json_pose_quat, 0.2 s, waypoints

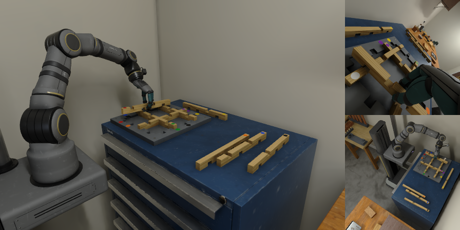R 488 97 55, 0 2 -100, 1 -100 -2, 11, tips 13 27 106, 18 50 107, 3 49 105. Base. Camera -91 -718 390, 62 70 -36, 74 -67 -3
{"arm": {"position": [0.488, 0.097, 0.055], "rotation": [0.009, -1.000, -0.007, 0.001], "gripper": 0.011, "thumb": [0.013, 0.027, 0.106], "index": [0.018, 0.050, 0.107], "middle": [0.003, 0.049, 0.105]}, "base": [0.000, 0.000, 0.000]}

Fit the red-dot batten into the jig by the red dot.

{"arm": {"position": [0.487, 0.096, 0.046], "rotation": [0.007, -1.000, -0.011, -0.018], "gripper": 0.000, "thumb": [0.013, 0.046, 0.099], "index": [0.017, 0.040, 0.104], "middle": [0.004, 0.039, 0.100]}}
